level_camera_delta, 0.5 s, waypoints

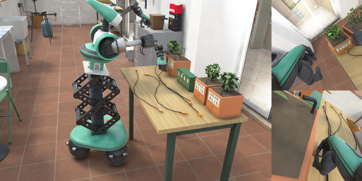R 264 728 1964, 17 99 0, 8 -1 -100, 0, tips 16 36 106, 19 52 108, 7 45 63, -10 44 56, -22 42 51. L 97 407 2246, 0 100 0, -97 0 -26, 12, tips 17 -28 107, 18 -66 108, 6 -44 74, -10 -40 67, -22 -39 60. Base. Camera 758, 1 42 91, 100 -1 0

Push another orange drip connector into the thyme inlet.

R502500501500500500501t503513493i503488492m500500499r500500500l500500500 L500500500500500500501t500500499i500500500m500500499r500500499l500500500 B500500500
